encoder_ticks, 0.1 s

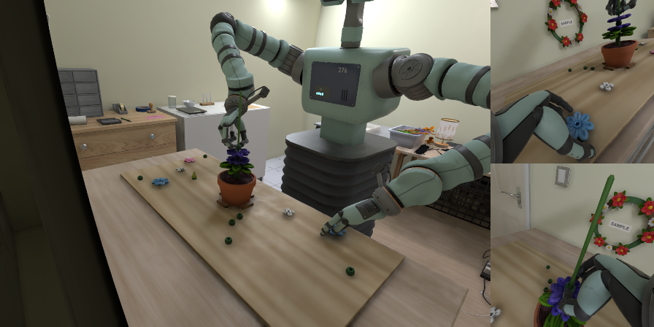R joints 113 41 -114 107 -148 32 -56, 508 34 982, -7 49 -87, 99 14 0, 5, tips 15 25 91, 15 50 92, 6 37 55. L joints 32 88 -64 117 62 -11 57, 396 284 841, -7 -49 -87, -99 14 0, 44, tips 13 -1 104, 13 -77 105, 5 -37 62. Torso joints 261. Camera 901 557 1207, -58 -72 -37, -79 61 5
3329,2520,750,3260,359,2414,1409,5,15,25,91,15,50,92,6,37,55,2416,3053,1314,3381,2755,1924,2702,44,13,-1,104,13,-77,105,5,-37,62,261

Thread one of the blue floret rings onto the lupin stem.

3327,2519,751,3259,356,2416,1409,0,15,29,89,16,45,90,6,37,55,2416,3053,1315,3380,2755,1924,2702,44,13,-1,104,13,-77,105,5,-37,63,261
